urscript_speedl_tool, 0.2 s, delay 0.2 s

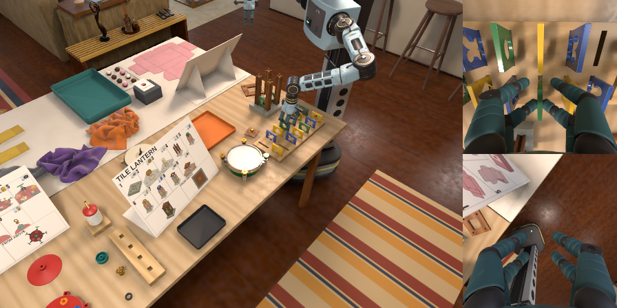R 96 882 1950, -1 100 0, 5 0 100, 36, tips 19 -26 131, 19 26 131, -19 26 131, -19 -25 131. L 275 1085 1251, 0 100 0, -70 0 -72, 30, tips 19 23 131, 19 -23 131, -19 -9 127, -19 10 127. Base. Camera 1157, -1 72 69, 100 1 0

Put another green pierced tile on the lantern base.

speedl(in_tool([0.000, 0.000, 0.000, 0.00, 0.00, 0.00]), a=5) # right
rq_move(172) # right
set_thumb([0.000, 0.000, 0.000]) # right
set_index([0.000, 0.000, 0.000]) # right
set_middle([0.000, 0.000, 0.000]) # right
set_ring([0.000, 0.000, 0.000]) # right
speedl(in_tool([-0.039, -0.005, -0.207, -0.01, 0.00, 0.39]), a=5) # left
rq_move(185) # left
set_thumb([0.000, 0.000, 0.000]) # left
set_index([0.000, 0.000, 0.000]) # left
set_middle([0.000, 0.000, 0.000]) # left
set_ring([0.000, 0.000, 0.000]) # left
set_base([0.000, 0.000, 0.00])
